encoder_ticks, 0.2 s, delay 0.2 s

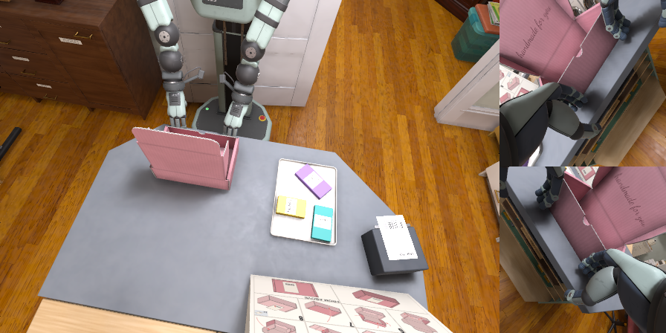R joints 128 -3 25 107 18 14 -2, 525 -52 27, -1 -1 -100, 97 23 -1, 44, tips 13 11 104, 18 68 105, 3 68 105, -11 69 102. L joints 129 5 19 112 13 18 -8, 522 114 23, -1 0 -100, -98 19 1, 45, tips 13 -10 104, 18 -68 105, 3 -68 105, -11 -69 103. Torso joints 742. Base. Camera 1041 231 765, -47 -4 -88, -17 98 5
3508,2012,2336,3270,2252,2213,2022,44,13,11,104,18,68,105,3,68,105,-11,69,102,3520,2099,2262,3323,2197,2250,1960,45,13,-10,104,18,-68,105,3,-68,105,-11,-69,103,742,0,0,2048

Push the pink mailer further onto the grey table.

3439,1979,2328,3084,2245,2113,1996,44,12,11,104,18,68,105,3,68,105,-11,68,102,3463,2119,2231,3160,2148,2145,1888,45,13,-10,104,18,-68,105,3,-68,105,-11,-69,102,742,0,0,2048
